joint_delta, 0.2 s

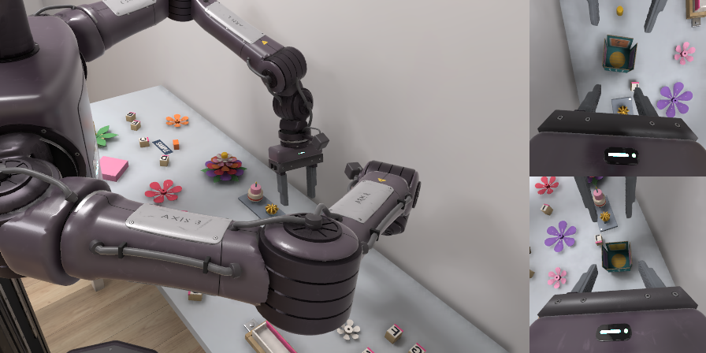R joints 94 33 -109 79 -47 35 47, 559 -53 108, -9 61 -79, 99 15 0, 75. L joints 104 31 -116 93 -52 17 76, 536 65 107, 5 -33 -94, -98 -17 1, 60. Torso joints 724. Base. Camera 197 -615 733, 28 74 -61, 95 -30 7

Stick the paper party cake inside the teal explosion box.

R510512480461488541457500 L532523480546430480547484 B500500500
